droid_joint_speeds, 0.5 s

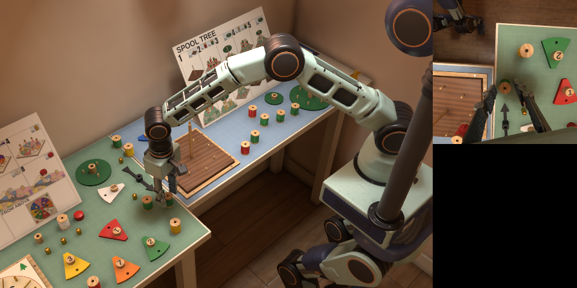R joints -41 52 14 74 -13 56 38, 419 460 48, -1 -1 -100, -33 94 -1, 46. Torso joints 333. Base. Camera -345 927 1125, 54 -46 -70, -65 -76 0

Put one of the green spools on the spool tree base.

[0.00, 0.01, 0.00, 0.00, -0.01, -0.01, -0.01, 0.82, 0.000, 0.000, 0.000, 0.000]
